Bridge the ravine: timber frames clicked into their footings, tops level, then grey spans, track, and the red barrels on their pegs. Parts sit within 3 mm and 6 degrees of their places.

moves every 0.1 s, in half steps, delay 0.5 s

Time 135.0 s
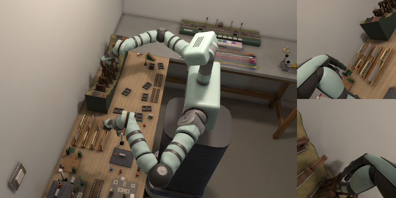C549 R457803568500600500402500518011t513527604i517551605m504551605e544760604 L476789440500600500590500457050t513504604i513418605m505464562e531748364

R493516458
R500516487
R504516501500500500500
R504518506
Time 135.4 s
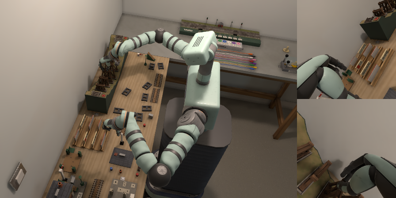C549 R455802562500600500402500518010t513528604i517551605m504551605e540760601 L475789440500600500590500457050t513504604i513418605m505464562e531748364

R503524505
R500528506t502499501
R498528506t502501500i500498499m500499499
R497526508t502507498i500494498m500496498
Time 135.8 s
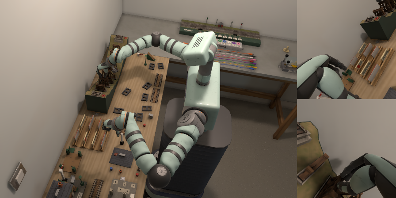C549 R453805552500600500402500518010t512528604i517551605m504551605e535762595 L475789440500600500590500457050t513504604i513418605m505464562e531748364

R497516508t503512496i500490497m500494498
R496502507t503516494i500489496m500494498
R494488504t502514495
R497474497t499491503i500507502m500505502
